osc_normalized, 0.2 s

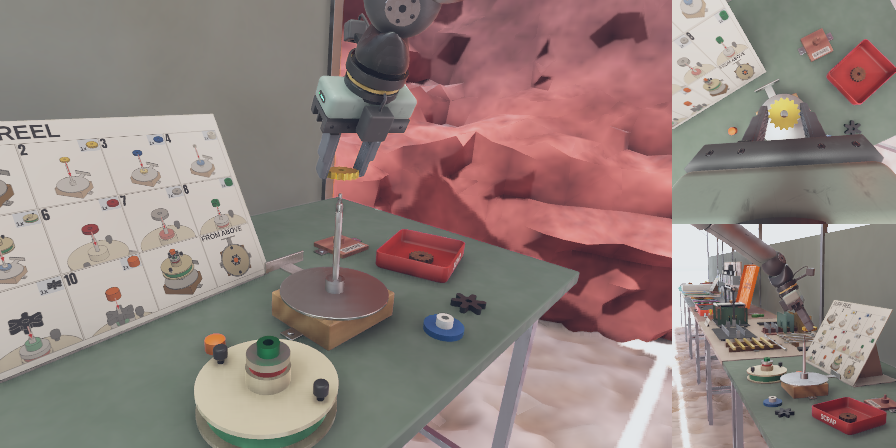R 633 0 217, 47 -19 -86, -37 -93 0, 45. Camera 243 425 333, 64 -69 -32, -72 -69 6

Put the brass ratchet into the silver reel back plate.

[-0.060, 0.066, -0.009, 0.000, 0.000, 0.000, 0.37]
